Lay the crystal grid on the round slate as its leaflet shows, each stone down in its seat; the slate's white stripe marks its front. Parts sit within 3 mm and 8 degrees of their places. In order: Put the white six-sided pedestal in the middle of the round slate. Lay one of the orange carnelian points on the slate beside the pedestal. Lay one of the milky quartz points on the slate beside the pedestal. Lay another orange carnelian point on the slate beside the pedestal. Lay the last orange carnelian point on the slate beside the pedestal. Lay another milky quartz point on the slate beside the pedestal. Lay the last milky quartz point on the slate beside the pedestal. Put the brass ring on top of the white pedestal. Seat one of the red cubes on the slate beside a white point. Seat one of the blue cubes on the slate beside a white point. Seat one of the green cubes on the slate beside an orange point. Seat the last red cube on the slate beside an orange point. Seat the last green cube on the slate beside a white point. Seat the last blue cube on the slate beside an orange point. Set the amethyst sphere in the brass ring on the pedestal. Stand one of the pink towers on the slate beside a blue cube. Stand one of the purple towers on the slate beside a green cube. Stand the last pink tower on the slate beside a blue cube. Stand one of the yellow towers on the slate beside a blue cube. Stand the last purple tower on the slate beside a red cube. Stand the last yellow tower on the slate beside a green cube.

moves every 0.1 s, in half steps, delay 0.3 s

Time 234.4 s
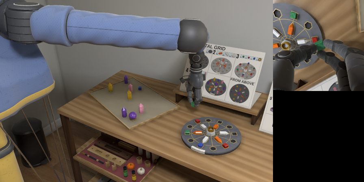C529 R564713588500600500486500599006t500485676i515520678m485507676e535587492

R549502454500538500500e496506485
R551506451498538499500e497504490
R556510452500536497500e497508490
R560518445500536497500e498514493
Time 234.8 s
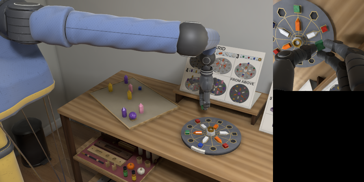C529 R576713579500600500514500599006t500485676i515520678m485507676e534588486

R567528440500536500500e498520503
R571536441500534500500e498524513
R569546444500526497500
R559548454500516497500
